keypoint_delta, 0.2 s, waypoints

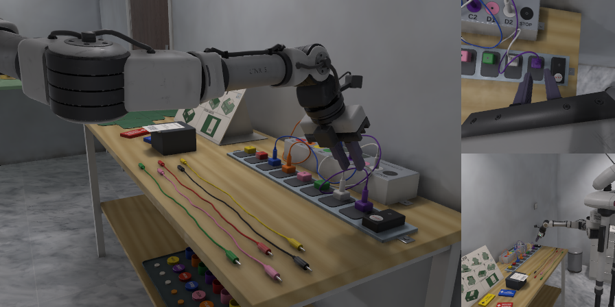R 235 249 742, 48 85 22, 68 -21 -70, 22. Base. Camera 368, 0 30 96, 100 0 0

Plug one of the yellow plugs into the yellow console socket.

R492484503486513478492508486 B500500500
